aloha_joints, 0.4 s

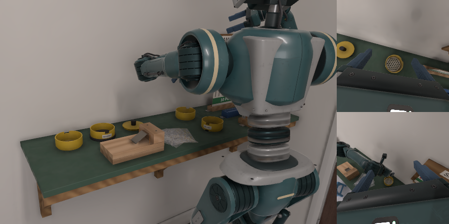R joints 66 43 -16 131 -102 87 2, 420 -130 468, 65 64 -40, 76 -54 37, 110. L joints 74 10 -76 95 -147 104 86, 543 13 207, 63 18 -76, 26 -97 -1, 110. Torso joints 428. Base. Camera -652 609 524, 86 -38 -35, -38 -92 5
[1.296, 0.178, -1.319, 1.661, -2.562, 1.814, 1.506, 1.00, 1.149, 0.745, -0.283, 2.284, -1.786, 1.514, 0.041, 1.00, 0.428, 0.000, 0.000, 0.000]

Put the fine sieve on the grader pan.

[1.350, -0.024, -1.482, 1.339, -2.400, 1.801, 1.825, 1.00, 1.148, 0.745, -0.282, 2.284, -1.785, 1.514, 0.040, 1.00, 0.428, 0.000, 0.000, 0.000]
